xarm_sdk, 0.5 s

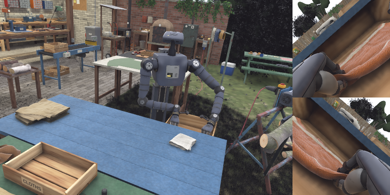R 405 -27 683, 38 -17 -91, 83 -38 41, 3, tips 16 33 125, 22 50 126, 5 52 127, -12 47 122, -27 84 110. L 543 148 682, 25 -32 -91, -56 72 -41, 0, tips 14 -36 125, 22 -51 126, 3 -51 126, -13 -47 122, -27 -49 109. Base. Camera 1848 -765 1621, -88 28 -38, 26 96 9
right.set_servo_cartesian([405.5, -26.7, 683.5, 155.7, -0.1, 65.6])
right.set_gripper_position(31)
right.move_thumb(15.5, 32.6, 125.3)
right.move_index(21.7, 49.8, 125.5)
right.move_middle(4.9, 52.3, 126.5)
right.move_ring(-12.3, 47.2, 121.8)
right.move_little(-27.3, 83.6, 109.7)
left.set_servo_cartesian([543.2, 148.4, 682.1, -156.0, 0.0, -142.5])
left.set_gripper_position(0)
left.move_thumb(14.3, -36.1, 125.1)
left.move_index(22.1, -51.4, 126.0)
left.move_middle(2.6, -50.7, 126.4)
left.move_ring(-12.8, -47.4, 121.7)
left.move_little(-27.4, -49.0, 109.4)
base.move(0.0, 0.0, 0.0)

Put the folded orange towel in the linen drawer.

right.set_servo_cartesian([415.6, -35.2, 681.9, 153.8, -0.1, 65.6])
right.set_gripper_position(0)
right.move_thumb(21.3, 78.8, 100.1)
right.move_index(17.8, 24.6, 112.0)
right.move_middle(5.0, 36.7, 118.2)
right.move_little(-27.2, 84.5, 109.6)
left.set_servo_cartesian([553.7, 139.5, 681.5, -153.9, -0.2, -142.6])
left.move_thumb(21.7, -82.3, 98.9)
left.move_index(17.7, -24.4, 112.3)
left.move_middle(5.5, -35.7, 117.8)
left.move_ring(-12.7, -47.6, 121.5)
left.move_little(-27.5, -48.9, 109.4)
